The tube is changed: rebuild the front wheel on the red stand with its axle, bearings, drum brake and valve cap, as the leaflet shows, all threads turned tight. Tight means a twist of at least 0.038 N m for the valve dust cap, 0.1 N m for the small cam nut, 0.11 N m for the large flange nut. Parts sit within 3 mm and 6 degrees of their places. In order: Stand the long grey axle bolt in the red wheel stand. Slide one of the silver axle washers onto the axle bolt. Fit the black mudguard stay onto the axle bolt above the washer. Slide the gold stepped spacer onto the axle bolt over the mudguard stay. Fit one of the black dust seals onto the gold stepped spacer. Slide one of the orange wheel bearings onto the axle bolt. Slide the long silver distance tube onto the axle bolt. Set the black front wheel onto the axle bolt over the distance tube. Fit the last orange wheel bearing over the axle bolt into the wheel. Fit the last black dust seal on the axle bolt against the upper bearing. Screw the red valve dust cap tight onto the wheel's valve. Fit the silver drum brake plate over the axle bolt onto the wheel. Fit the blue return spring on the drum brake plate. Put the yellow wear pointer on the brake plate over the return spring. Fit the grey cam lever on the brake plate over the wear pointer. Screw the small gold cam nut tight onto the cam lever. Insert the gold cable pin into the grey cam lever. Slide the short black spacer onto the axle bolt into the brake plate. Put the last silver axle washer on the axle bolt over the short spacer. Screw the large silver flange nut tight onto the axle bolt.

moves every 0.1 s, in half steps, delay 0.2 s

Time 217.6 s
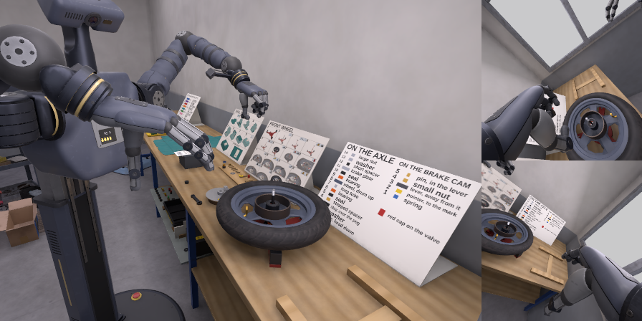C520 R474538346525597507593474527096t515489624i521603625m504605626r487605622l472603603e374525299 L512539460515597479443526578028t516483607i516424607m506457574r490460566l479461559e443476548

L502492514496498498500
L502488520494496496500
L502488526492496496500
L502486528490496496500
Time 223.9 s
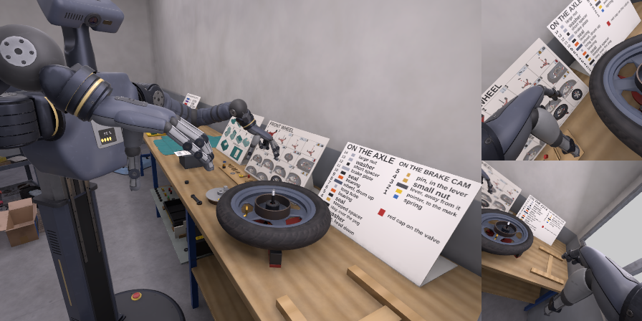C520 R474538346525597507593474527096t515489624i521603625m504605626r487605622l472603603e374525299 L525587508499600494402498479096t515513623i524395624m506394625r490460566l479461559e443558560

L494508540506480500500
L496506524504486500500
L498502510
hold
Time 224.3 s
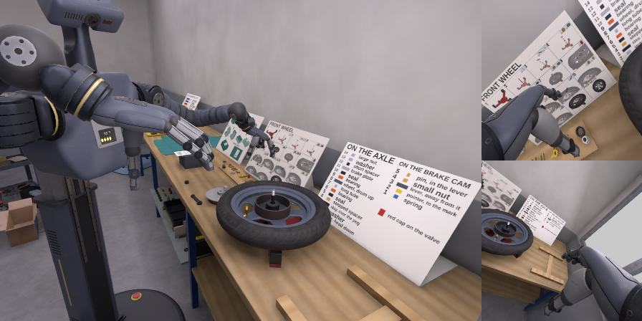C520 R474538346525597507593474527096t515489624i521603625m504605626r487605622l472603603e374525299 L524589519500600499408500460096t515513623i524395624m506394625r490460566l479461559e440559560

hold
hold
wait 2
L494514512t500490502i500507501m500505500
L488530528t500483502i500514501m500512500
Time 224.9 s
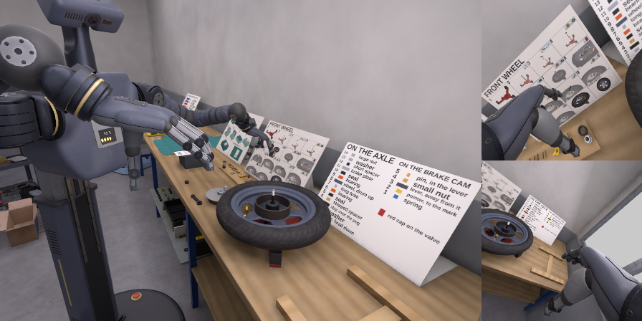C520 R474538346525597507593474527096t515489624i521603625m504605626r487605622l472603603e374525299 L523590519500600500409500459096t515513623i524395624m506394625r490460566l479461559e440559560

L480546546t500485501i500513500m500512500
L472558560t500490500i500511500m500512500
L468568568t500490500i500511500m500512500
L466572572t500488500i500512500m500512500
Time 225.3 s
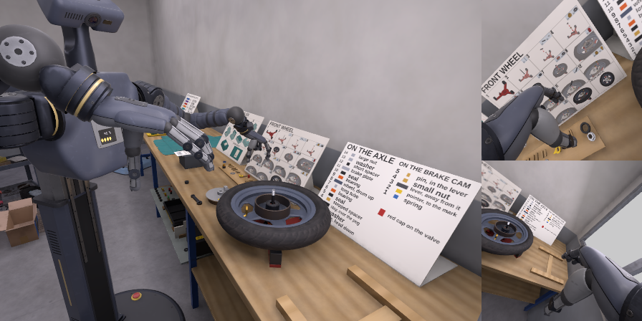C520 R474538346525597507593474527096t515489624i521603625m504605626r487605622l472603603e374525299 L519599529500600500409500459071t515495625i523411625m506408625r490460566l479461559e429565560

L470566568t500489500i500511500m500512500
L474556556t500491500i500512500m500512500e446510494
L482542540t500491500i500512500m500512500e462502498
L488528528t500490500i500506500m500511500
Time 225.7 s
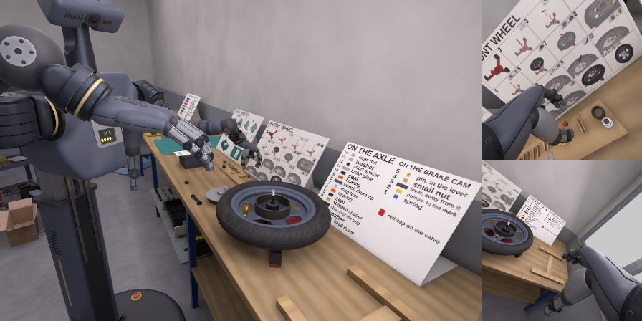C520 R474538346525597507593474527096t515489624i521603625m504605626r487605622l472603603e374525299 L513612542500600500409500459045t515483625i523424626m506422626r490460566l479461559e413570558

L494514514t500496500i500505500m500506500
Lt500496500m500503500
Lt500495499i500504499m500502499
Lt500497500i500501500m500501500
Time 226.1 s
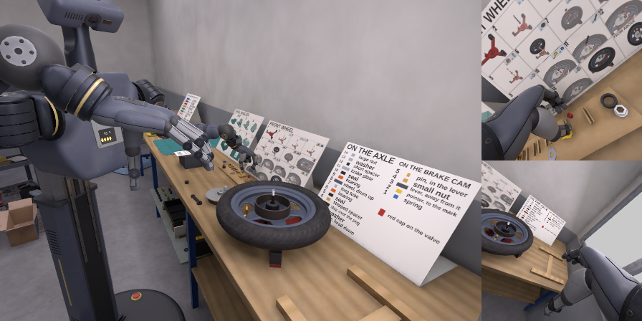C520 R474538346525597507593474527096t515489624i521603625m504605626r487605622l472603603e374525299 L511617547500600500409500459026t515474625i523434626m506434626r490460566l479461559e410571558

Lt500499500
Li500499500
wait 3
L506508502
L510518504
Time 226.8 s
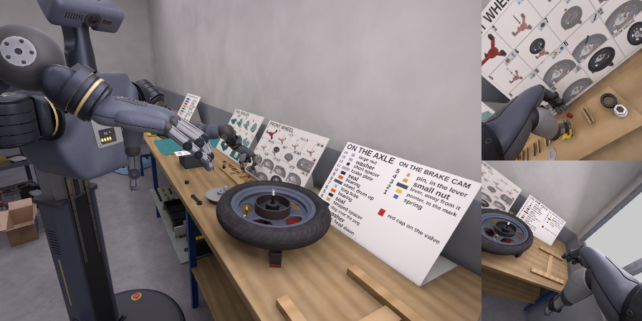C520 R474538346525597507593474527096t515489624i521603625m504605626r487605622l472603603e374525299 L511617547500600500409500459021t515471625i523435625m506435626r490460566l479461559e410571558

L508522504
L504522502
L502520500
L500518500
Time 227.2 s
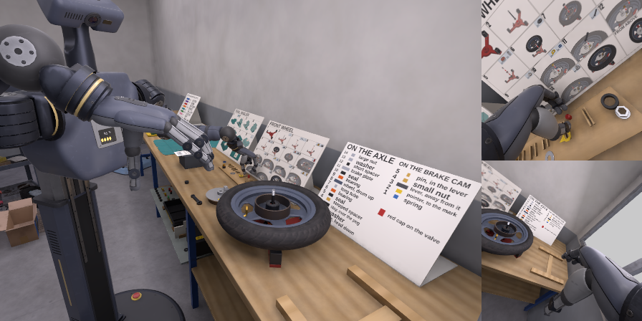C520 R474538346525597507593474527096t515489624i521603625m504605626r487605622l472603603e374525299 L513621547500600500409500459021t515471625i523435625m506435626r490460566l479461559e412572557

L498512500
hold
L500500500
Lt500495500i500503500m500505500
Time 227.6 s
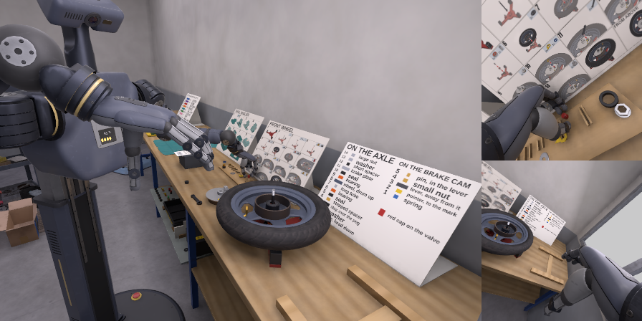C520 R474538346525597507593474527096t515489624i521603625m504605626r487605622l472603603e374525299 L513624547500600500409500459021t515471625i523435625m506435626r490460566l479461559e412573556

Lt500494500i500504500
Lt500494499i500504500m500506499
Lt500494499i500504500m500506499
Lt500495500i500504500m500505500
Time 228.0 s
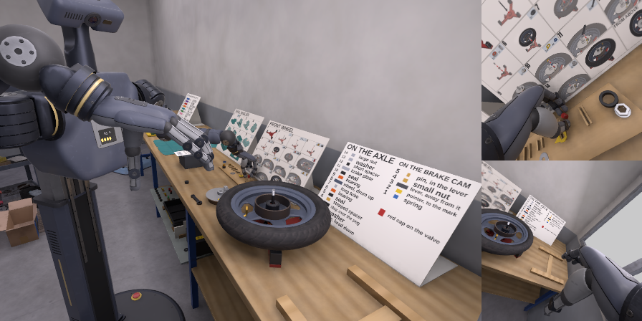C520 R474538346525597507593474527096t515489624i521603625m504605626r487605622l472603603e374525299 L513624547500600500409500459012t515466625i523439625m506440625r490460566l479461559e412573556

Li500504500m500504500
Lt500502500i500505500m500499500
Lt500498499i500501500m500501499
Lt500493498i500501499m500503499r500500499
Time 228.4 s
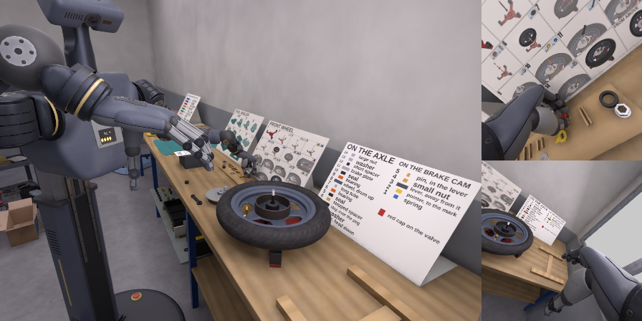C520 R474538346525597507593474527096t515489624i521603625m504605626r487605622l472603603e374525299 L513624547500600500409500459006t515464625i524443626m506443626r490460566l479461559e412573556

Lt501492498m500504499r500500497l500500498
Lt501494498m500503499
Lt500496499r500500497l501500497
Lt500496499i499503499l501499498
